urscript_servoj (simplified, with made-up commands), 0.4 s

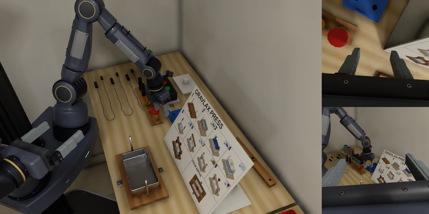R joints -16 -6 -33 102 62 94 66, 357 -175 497, 14 99 -7, 97 -13 19, 110. L joints 10 16 -9 116 -25 36 60, 403 341 128, 15 2 -99, 87 -48 12, 56. Torso joints 579. Base. Camera 774 -526 993, -30 68 -67, 93 36 -5
right: servoj([-0.2767, -0.0983, -0.5795, 1.7873, 1.0850, 1.6418, 1.1469])
right: rq_move(0)
left: servoj([0.1832, 0.2716, -0.1547, 2.0206, -0.4341, 0.6300, 1.0393])
left: rq_move(126)
set_torso([0.579])
set_base([0.000, 0.000, 0.0000])

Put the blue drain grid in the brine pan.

left: servoj([0.2666, 0.2710, -0.1701, 1.9832, -0.5471, 0.6178, 0.7305])
set_base([0.000, 0.000, -0.0004])
